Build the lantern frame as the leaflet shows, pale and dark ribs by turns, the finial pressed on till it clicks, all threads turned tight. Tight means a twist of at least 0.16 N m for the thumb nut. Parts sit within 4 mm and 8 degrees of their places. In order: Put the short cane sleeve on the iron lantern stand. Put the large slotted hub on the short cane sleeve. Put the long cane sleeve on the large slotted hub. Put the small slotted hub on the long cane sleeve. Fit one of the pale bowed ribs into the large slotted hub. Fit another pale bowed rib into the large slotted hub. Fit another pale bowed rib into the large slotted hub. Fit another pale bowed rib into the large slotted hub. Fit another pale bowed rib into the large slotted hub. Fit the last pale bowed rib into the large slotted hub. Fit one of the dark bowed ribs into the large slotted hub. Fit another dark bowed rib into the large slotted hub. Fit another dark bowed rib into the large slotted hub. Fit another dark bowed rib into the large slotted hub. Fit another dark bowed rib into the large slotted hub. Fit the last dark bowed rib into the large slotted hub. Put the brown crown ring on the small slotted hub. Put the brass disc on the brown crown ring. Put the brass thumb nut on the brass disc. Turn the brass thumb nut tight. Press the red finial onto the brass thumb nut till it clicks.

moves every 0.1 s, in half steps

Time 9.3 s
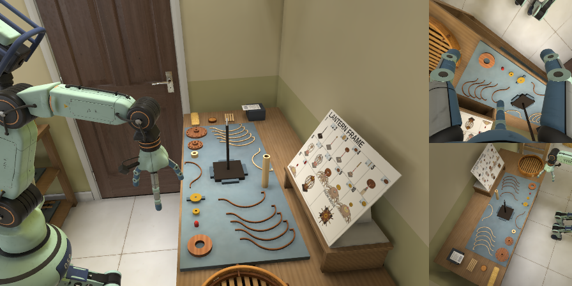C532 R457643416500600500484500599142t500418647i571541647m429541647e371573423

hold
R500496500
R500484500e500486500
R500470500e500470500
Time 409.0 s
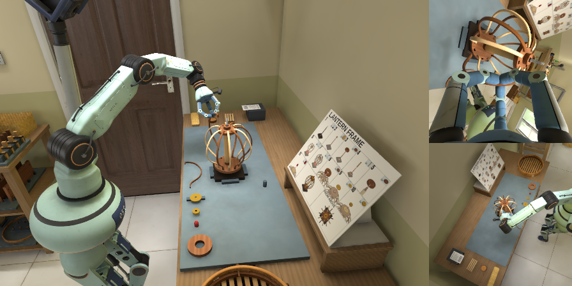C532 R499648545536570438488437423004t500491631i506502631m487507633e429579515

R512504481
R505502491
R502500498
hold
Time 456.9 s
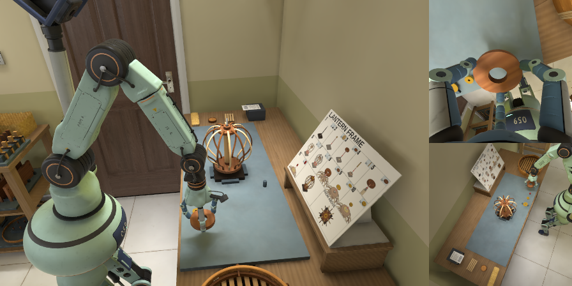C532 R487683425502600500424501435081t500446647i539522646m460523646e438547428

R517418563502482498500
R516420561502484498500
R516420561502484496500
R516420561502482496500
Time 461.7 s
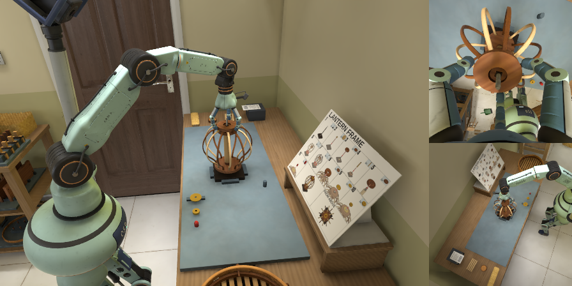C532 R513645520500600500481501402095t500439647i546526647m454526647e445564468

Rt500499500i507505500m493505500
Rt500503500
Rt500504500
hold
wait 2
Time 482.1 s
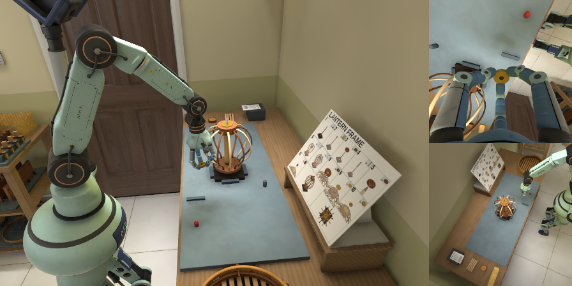C532 R488659473505600501401505514023t500483646i518510645m481511646e424541443

R525408546502480498500
R525408546502480498500
R530414553500480498500
R537424560498480500500
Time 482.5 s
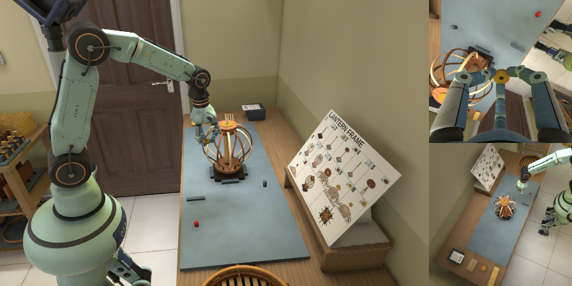C532 R493641482507600502400507501023t500483646i518510645m481511646e420539443

R544438572498478504500
R547452582499476506500
R548476589497478506500
R548494595497478506500i480492489m522489488
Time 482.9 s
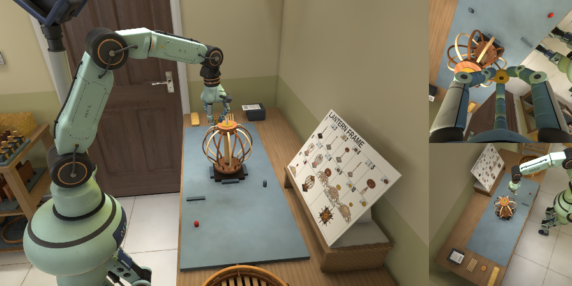C532 R503628501503600501402503482023t500483646i518510645m481511646e430546453

R548504593496480504500
R547504583498482504500
R535504563500486502500
R525504542502490500500
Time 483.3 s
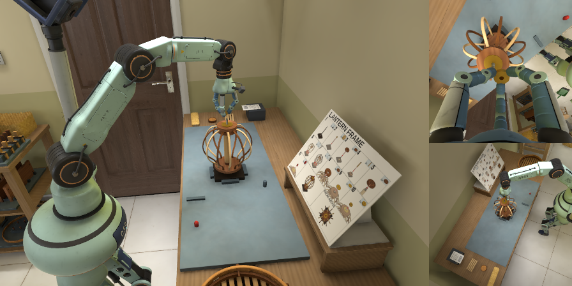C532 R512629519499600499405499469023t500483646i518510645m482511646e443561467

R512500523t500511495i482494492m519490490
R505500510t500509496i485496493m516492492
hold
Ri485495493
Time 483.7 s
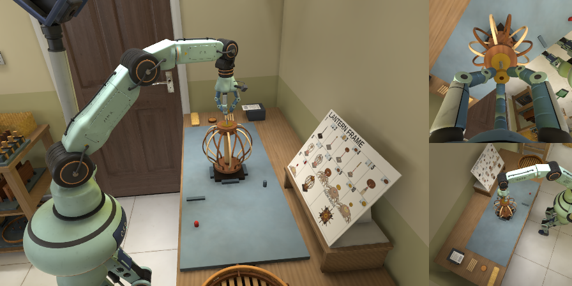C532 R514629522500600500406500467024t500483646i517511646m481511646e445564469

hold
hold
R502512500502500502500
R504524498502500504500
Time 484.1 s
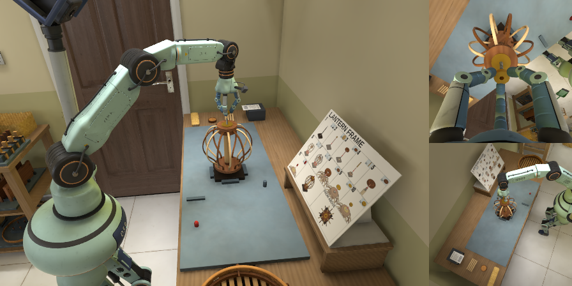C532 R514630522499600501406499467024t500483646i517512646m481511646e445564469

R506526497
R502520500
R500516500
R500512500
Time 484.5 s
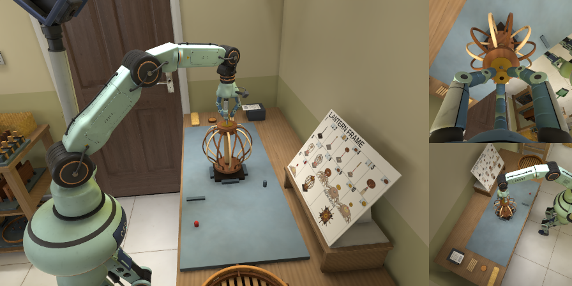C532 R515635521498600501406499467024t500483646i517512646m481511646e446565469

R500508500t500508496i485494493m518492491
hold
hold
hold
R500506500
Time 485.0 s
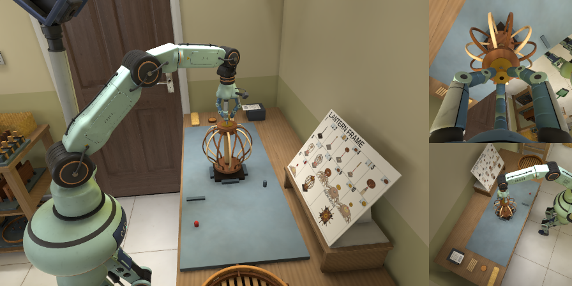C532 R515636521498600501406499467024t500483646i518512646m481511646e446565469

R500512500
R500516500
R500516500
R500516500
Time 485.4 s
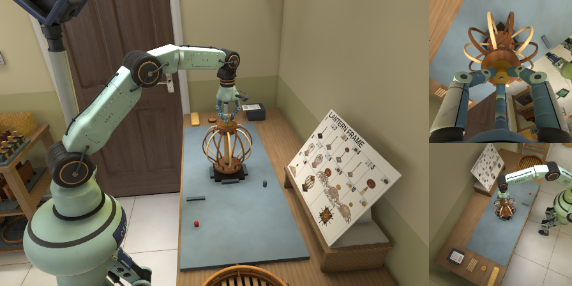C532 R515639522498600501406499467024t500483646i518512646m481511646e446565469

R500512500
R502508500t500509497i484493493m519492491
R502506500t500510496i482492491m521491489
Rt500512495i480491490m523489488
Rt499513494i479490489m524489487
Rm523489487
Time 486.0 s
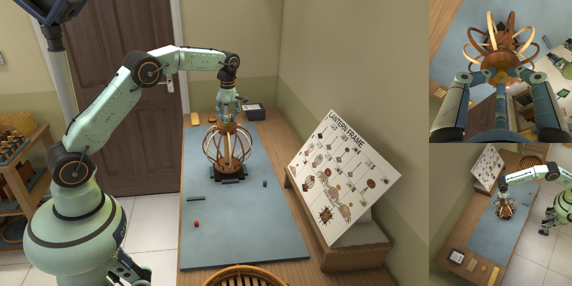C532 R515640522498600501406499467023t500483646i517512646m481512646e446566469

hold
R500506498500508500500
R500504498500548500500
R502504496500592502500
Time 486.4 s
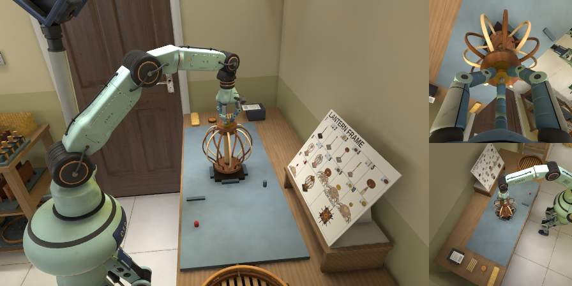C532 R514640521499600501400499491023t500483646i518510646m482512646e446565469

R500504496500614502500
R500504496500618500500t499512494i478493489
R498504496500618500500
R498504496500618500500
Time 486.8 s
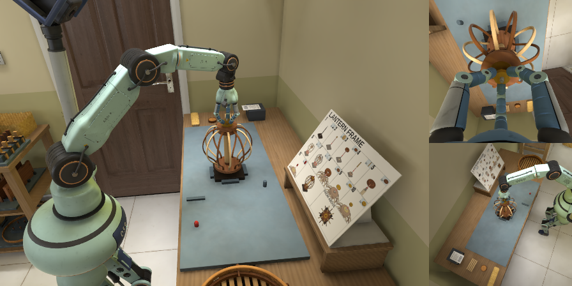C532 R514640521500600503421498562023t500483646i518511646m482512646e445564468

R498504496500620502500
R496504498500618502500
R496504498500618500500
R496504500500618500500
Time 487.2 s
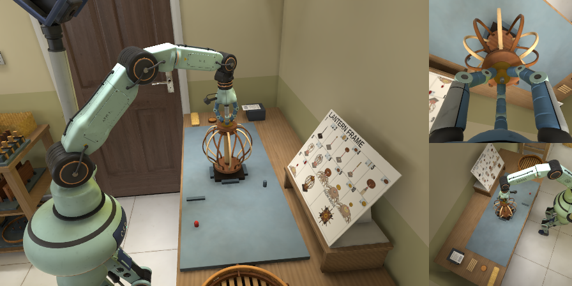C532 R514640521502600502498498600023t500484646i518511646m482513646e444562467

R496504500500618500500
R498504502500618502500
R498504502500618502500t499511495i478493489m522487487
R498504502500618500500
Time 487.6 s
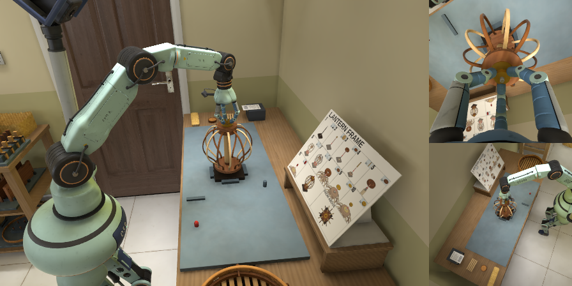C532 R513640521502600500582498557023t500484646i518511646m482512646e444562468

R500504504500620500500
R500504504500620500500
R500504502500618500500
R502504502500620500500
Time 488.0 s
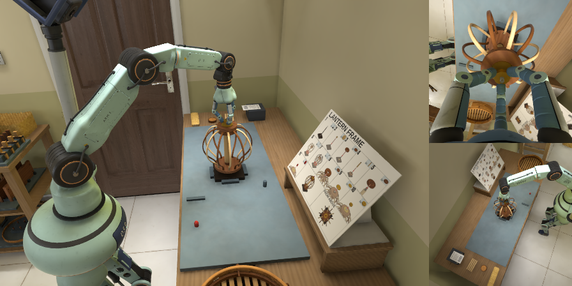C532 R513640522502600498596498473023t500483646i518511646m482512646e444563469

R502504502500618502500
R504504502502620500500
R504504502500620500500i477494489
R504504500500618500500
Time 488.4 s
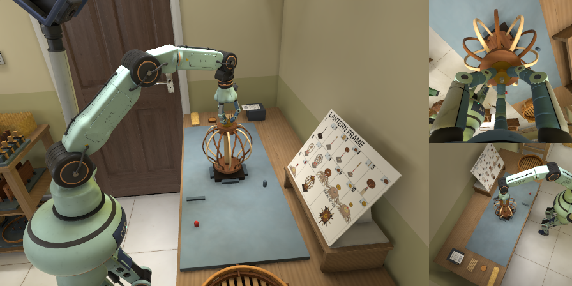C532 R513640522500600498551498414023t500483646i518511646m482512646e445565470

R504504500500620500500
R504504498500620500500
R504504498500620502500
R504504498500610500500
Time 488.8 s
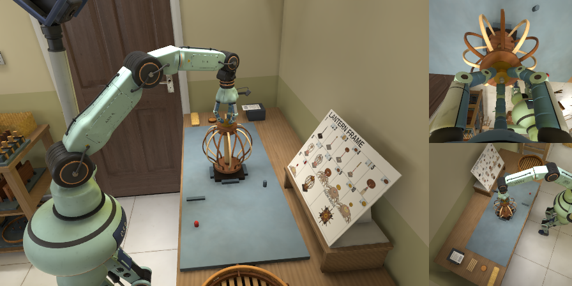C532 R514640522498600499465498406024t500483646i517512646m481511646e447566470

R502504498500568500500
R500504498500526500500
hold
R500504500
Rt499508496i483494492m518491491
Rt500503499i494498498m506497498
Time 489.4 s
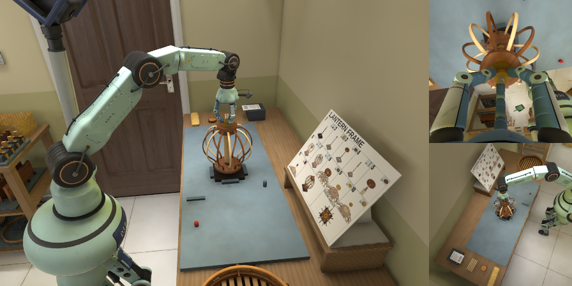C532 R514640522498600499439498421025t500482646i517512646m481512646e447566470

Rt500499500i501501500m499500500
Rt500497500i503502500m497501500
Rt500495500i504503500m496502500
hold
Rt500495500i501501500
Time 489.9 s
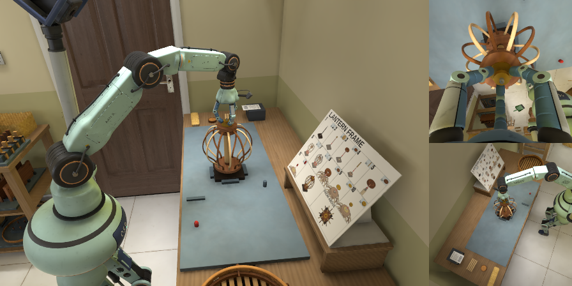C532 R514641522498600499439498421034t500478646i521514646m477513647e447566470

Ri501499500m501500500
R500500500500494500500t500497500m501500500
R500500502500454500500i501499501
R498500502500412500500
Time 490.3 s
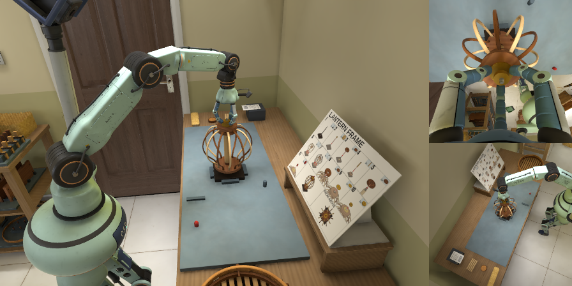C532 R514641522498600499458498409036t500474646i522514646m477514647e447566470

R496500502500396500500
R496500500500390500500
R496500500500390500500
R496498498500390500500
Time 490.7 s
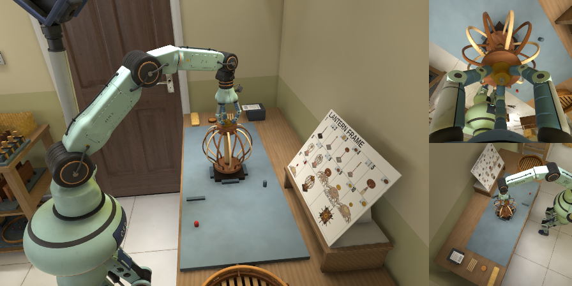C532 R513641522500600498538498408036t500474646i522514647m477514647e446566470

R496498498500392500500
R498498498500390500500
R498500498500390500500
R498500496500390500500
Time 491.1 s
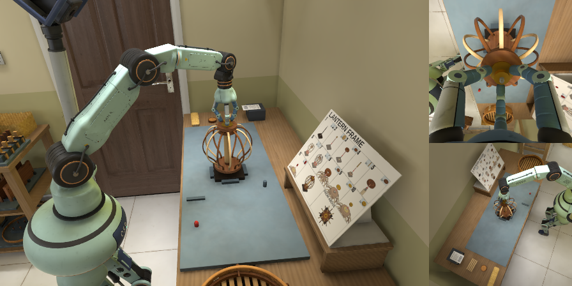C532 R513640522501600499593498464036t500474646i522514647m477514647e444564469

R498500496500390500500
R500500496500390500500
R500500496500390500500
R502498496500390500500
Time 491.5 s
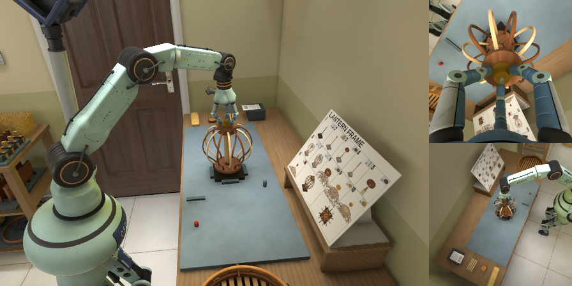C532 R513640521502600500589498545036t500474646i522514647m477514647e444562468

R502498496500390498500
R502500498500390498500
R502500498498390500500
R504500498498392500500
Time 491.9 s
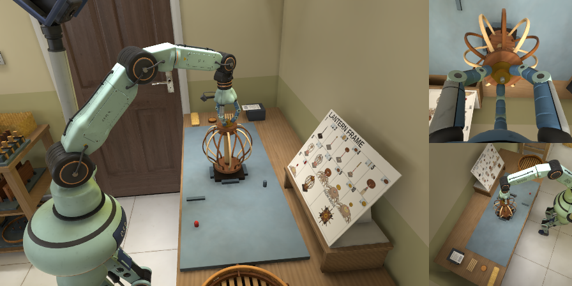C532 R513640520502600502528498596036t500474646i522514647m477514647e444562467

R504500500500390500500
R504500500500390500500
R504500500500390500500
R504500502500390500500
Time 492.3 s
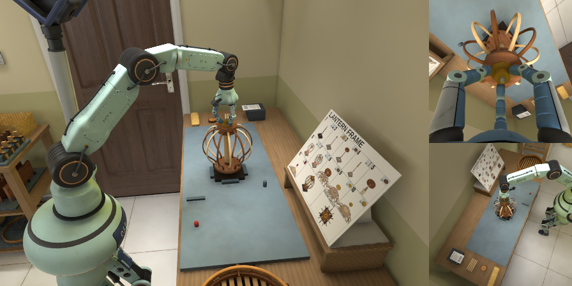C532 R514640520500600503458498591036t500474646i522514647m477514647e445563467

R502498502500390500500
R502498502500390498500
R502498502500390498500
R502500504500392500500
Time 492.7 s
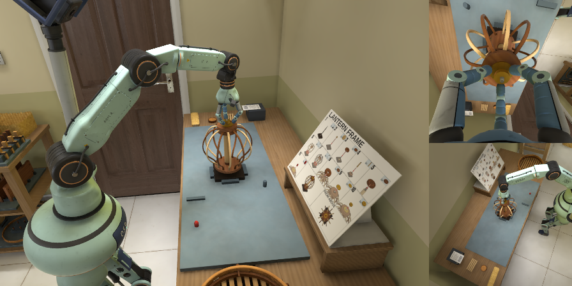C532 R515640521499600502402498521036t500474646i522514647m477514647e446564468

R500500504498390500500
R500500504500396498500t500504500i496497500m504497500
R500500502500434500500
Rt500504500i495497500m504497500
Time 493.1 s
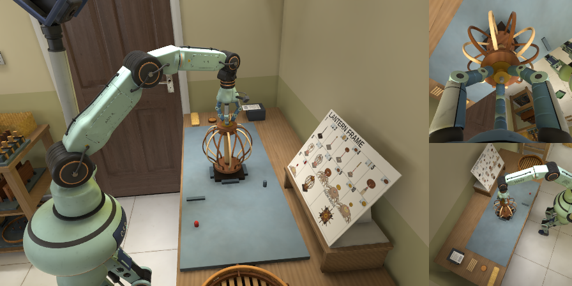C532 R515640521498600500407498462030t500477646i520511647m479512647e447566469

R500500500t500504501i495497500m500500499
Rt500504501i499499500m500501500
Rt500504500
Rt500506500i500500499
Rt500502499i498499499m502500499
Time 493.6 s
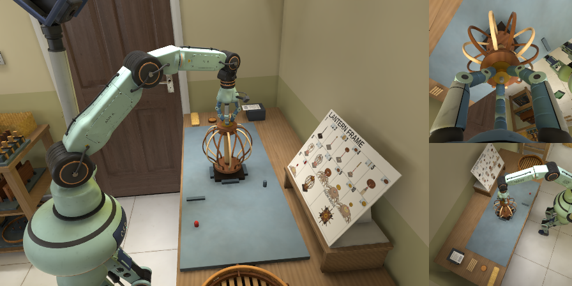C532 R515640521498600500407498463027t500482647i519511647m478512647e447566469

Rt500505498i491495497m508496497
Rt500509495i485492493m513492494
Rt500512494i483490491m516491492
Ri484491492
Ri485492492m515492493
Rt500510495
Ri484493492
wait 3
R498498502
hold
Rt500511495i483492492m516492493
Rt500513494i481491490m518491491
Rt500514493i479490489m520490490
R500498500500524500500t500515492i478490487m521489489
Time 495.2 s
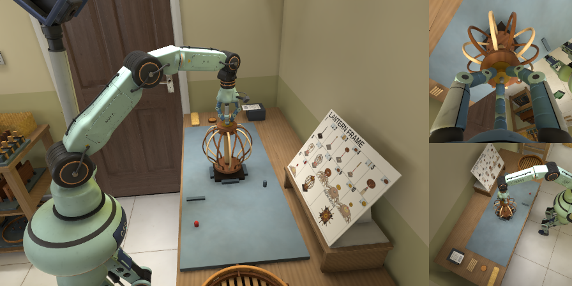C532 R515640521498600500407498463023t500484646i517509647m480511646e447566469

R498498498500566500500i478490488
R498498498502598500500t500512494i480492490m517490491
R498498498502610500500t500510495i482494491m515491492
R498498498500610500500t500512494i480493490m517489491
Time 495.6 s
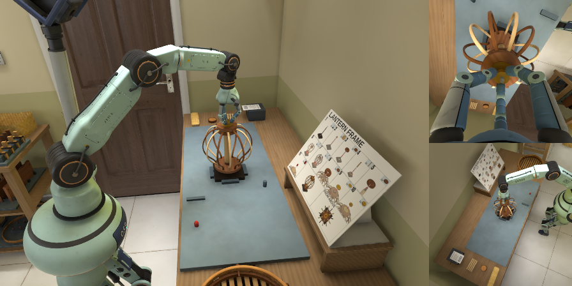C532 R515640521498600502401498515023t500484646i518508647m481512646e446564468

R498498498500610500500t500514493i478492488m519488490
R496498498500610500500i477492488m519488489
R496498500500610500500
R498498500500612500500i477492488m520488489
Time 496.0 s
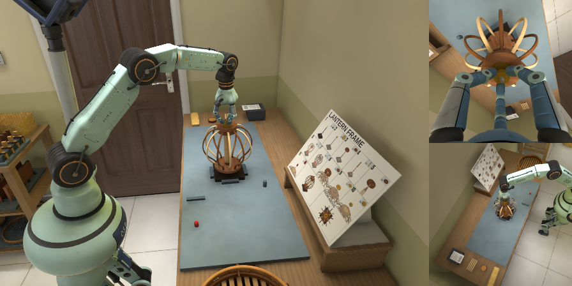C532 R514640520500600502452498588023t500484646i517509646m480511646e445563467

R498498500500610500500
R498498502502608500500
R498498502502608500500
R498498502500610500500
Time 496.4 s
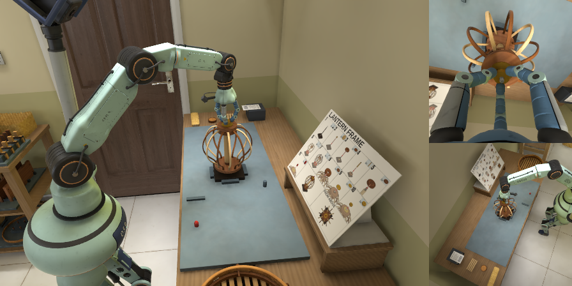C532 R513640521502600502532498595023t500484646i517509646m480511646e444562467

R498498502500612500500
R500498502500610500500
R500498502500608500500i476493488
R500498502500610500500
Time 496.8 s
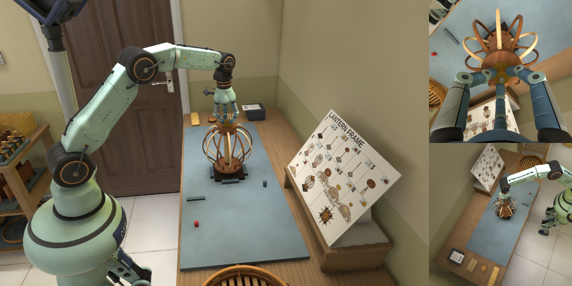C532 R513640521502600500591498541023t500484646i517509646m480511646e443562468

R502498502500610500500
R502498502500610500500
R502498502500610500500
R502498500500610500500
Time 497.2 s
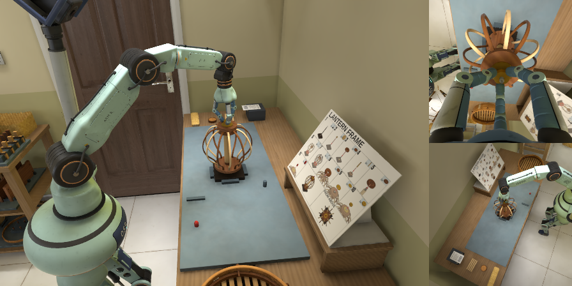C532 R513640522501600498596498470023t500484646i517510646m480511646e444564470

R502498500500610500500
R502498500500610500500
R502498498500608500500
R502498498500608500500
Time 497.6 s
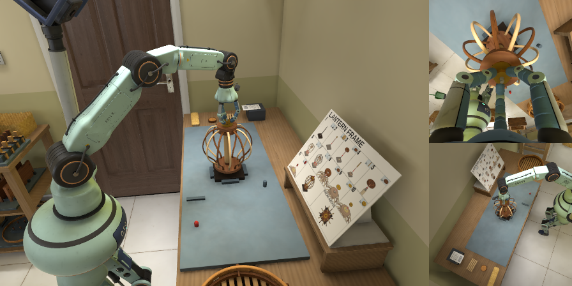C532 R514640523500600498534498406023t500484646i517510647m480511646e446566470

R502498498500610500500
R502498498500610500500
R502498498500608500500
R500498498500584500500
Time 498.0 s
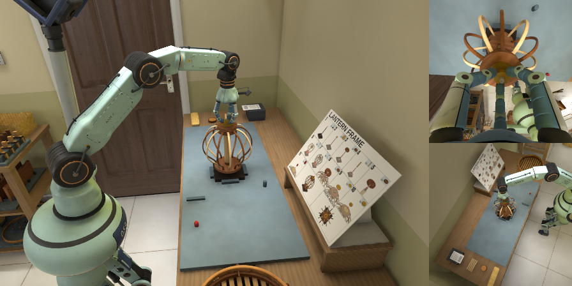C532 R515640522498600499454498411023t500484646i517510647m480511646e447567470

R498498498500542500500
R498498500
hold
hold
Rt500507497i488496495m511495495
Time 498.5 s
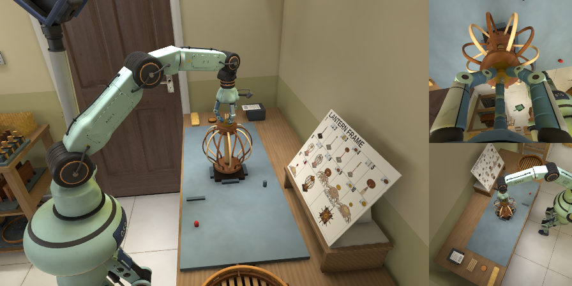C532 R515640522498600499439498421023t500484646i517510647m479511646e447567470

Rt500501500i499500500m501500500
Rt500498500i502501500m498501500
Rt500496500i503502500m497502500
Rt500492499i505503499m495503499
Rt500491500i505503499m496503500
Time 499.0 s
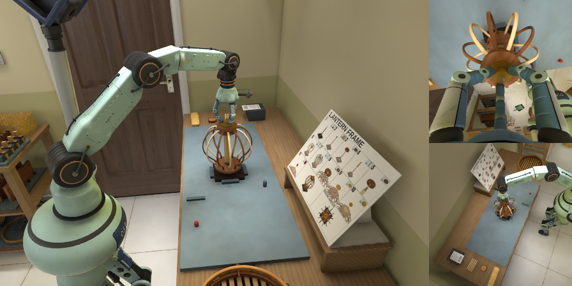C532 R514640522498600499439498421033t500478646i521512647m476513646e447566470

Rt500494500i503502499m500501500
Ri501501500
R500500500500476500500m502499500
R498500502500432500500
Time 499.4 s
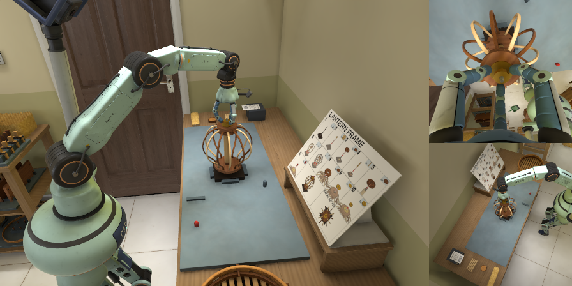C532 R514640522498600499451498413038t500473646i523514646m476514646e447566470

R496500502500400500500
R496500500500392500500
R496500500500392500500
R498500500500392500500
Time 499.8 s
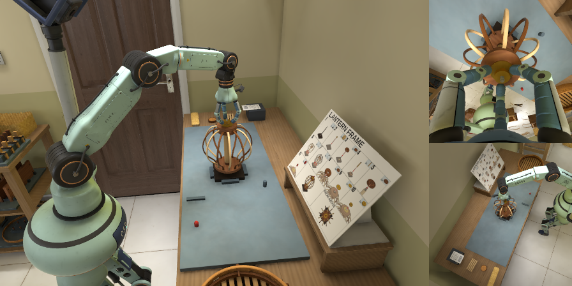C532 R513640522499600498528498404038t500473646i523514646m477513646e446566470

R498500500500390500500
R496500498500390500500
R496498496500390500500
R498498496500390500500
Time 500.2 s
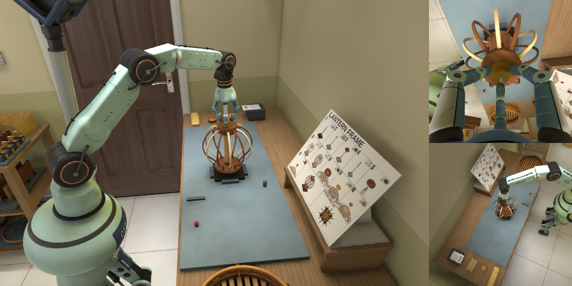C532 R513640522501600498585498447038t500473646i523514646m477513646e444564470

R500500496500390500500
R500500496500388500500
R500500496500390500500
R500500496500390500500
